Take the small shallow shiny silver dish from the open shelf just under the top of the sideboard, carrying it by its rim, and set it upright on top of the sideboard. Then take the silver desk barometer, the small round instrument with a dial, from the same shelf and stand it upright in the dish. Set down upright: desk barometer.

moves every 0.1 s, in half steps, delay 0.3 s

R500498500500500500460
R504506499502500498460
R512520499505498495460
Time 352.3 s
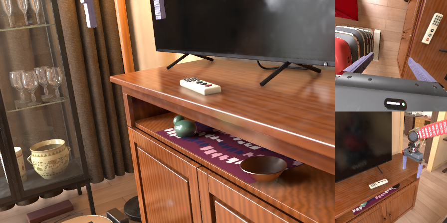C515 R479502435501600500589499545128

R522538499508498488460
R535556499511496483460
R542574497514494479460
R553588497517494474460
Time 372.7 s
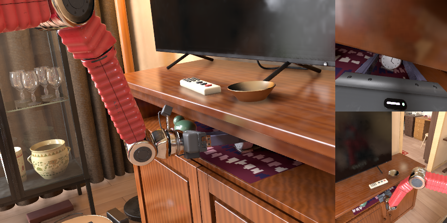C515 R542584493596506526526488404090

R506496501510500500500
hold
R500498500
R498498500500500500460
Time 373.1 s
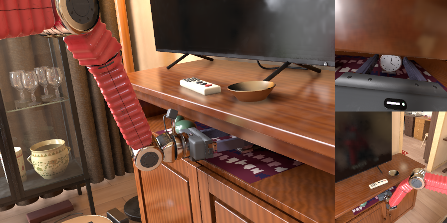C515 R544583493596502528528500404090

R498498500500500500460
R500498500500500500460
hold
R500498498500500500460
R500498498500500500460
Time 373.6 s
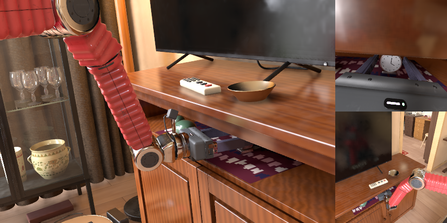C515 R544583493596502528528500404086

R500498500500500500490
R500498500500500500490
R500498500500500500490
hold
hold
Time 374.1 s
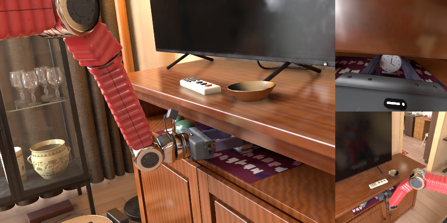C515 R544583493596502528528500404071

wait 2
R486494493500500498500
R472490485
R454484477
R443482471
R425482463500500500500
R410484454
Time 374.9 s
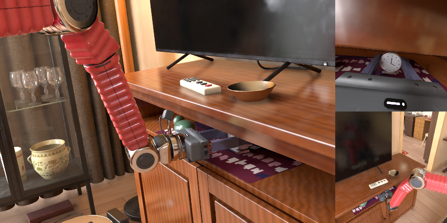C515 R539582490596502528528500404071

R403486449
R399488450
R401490449
R403486449
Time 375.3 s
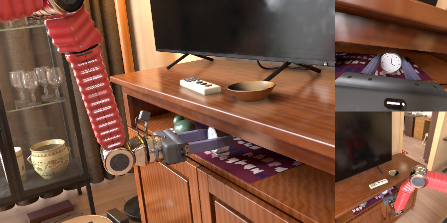C515 R522580482596503528528500404071

R419474454
R436460460
R460440466500504500500
R478420472500506500500
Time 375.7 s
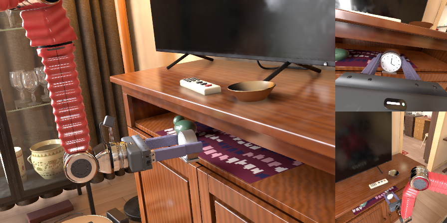C515 R503577472596502528529500404071

R495400475502508500500
R505388476502508500500
R510384478500508498500
R512384479500508498500
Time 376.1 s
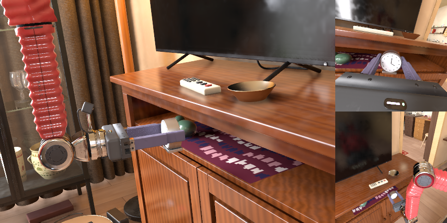C515 R497563466597503526526500403071

R516388480500508498500
R523394483500506500500
R537410484500508500500
R553430489502508500500
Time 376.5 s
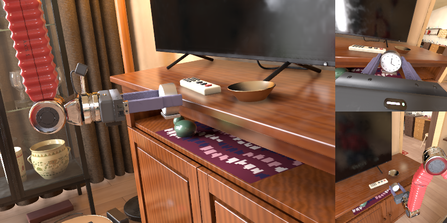C515 R500538461598503520520500402071

R573454497502508498500
R586474500500508498500
R591490503500508500500
R584498503500506500500
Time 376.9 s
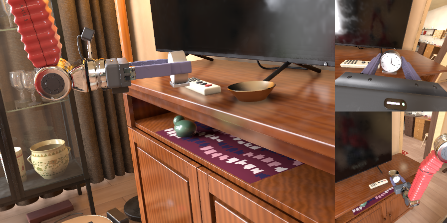C515 R512525459599502515515500401071

R566502504
R544502503500502500500
R521500502
hold
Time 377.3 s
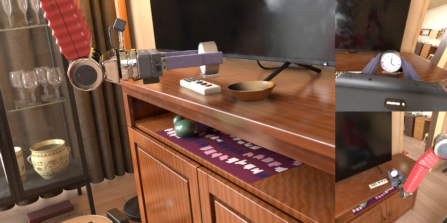C515 R526525460599502511511500401071

hold
hold
R513498495
R530500489
R551504481
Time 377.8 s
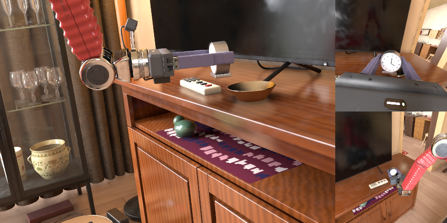C515 R529526460599502511511500401071

R560508475
R559512477
R545516482
R529526490
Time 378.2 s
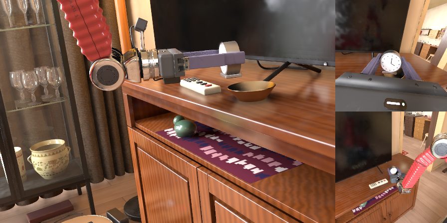C515 R538527457599502510510500401071

R515536493
R503536497
R500528500
R500520500
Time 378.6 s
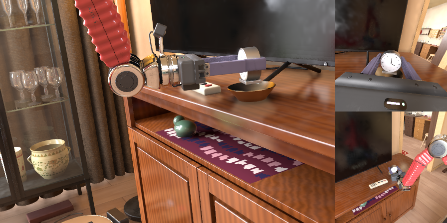C515 R545532454599502511511500401071

R500518500
R500510500
hold
hold
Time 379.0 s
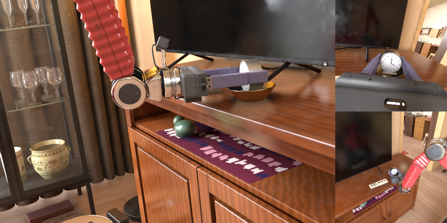C515 R545537454599502511511500401071

R500506500500500502528
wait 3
R500502500
hold
hold
